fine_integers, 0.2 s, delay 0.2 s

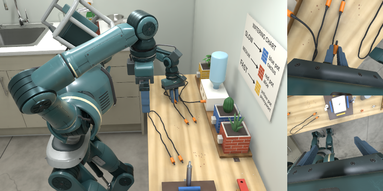R 296 -293 1301, 0 0 -100, 0 -100 0, 110. L 435 238 909, 8 -22 -97, -94 -35 0, 12. Base. Camera 308 -950 1744, -2 83 -56, 100 0 -4
29603,-29324,130051,-31408,26,-16,11000,43475,23832,90863,24635,-17022,2883,1230,0,0,0

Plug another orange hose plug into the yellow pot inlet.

29617,-29322,130044,-31409,23,-20,11000,46982,33082,92082,28054,-11641,3190,0,23,-1,-2
